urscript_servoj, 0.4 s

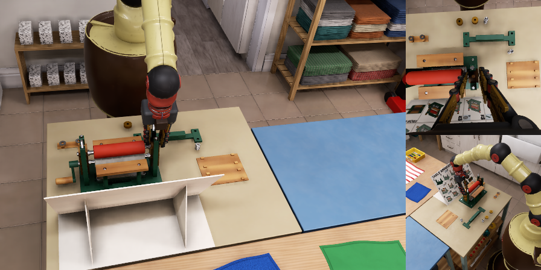R joints 26 30 25 72 0 69 -2, 572 -262 159, -26 12 -96, 41 91 0, 31. Torso joints 288. Base. Camera 1307 -782 1017, -53 51 -68, 62 78 11
servoj([0.4501, 0.5314, 0.4331, 1.2551, -0.0046, 1.2065, -0.0283])
rq_move(196)
set_torso([0.288])
set_base([0.000, 0.000, 0.0000])

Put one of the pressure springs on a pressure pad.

servoj([0.4489, 0.4926, 0.3988, 1.2508, -0.0061, 1.2847, -0.0353])
rq_move(188)
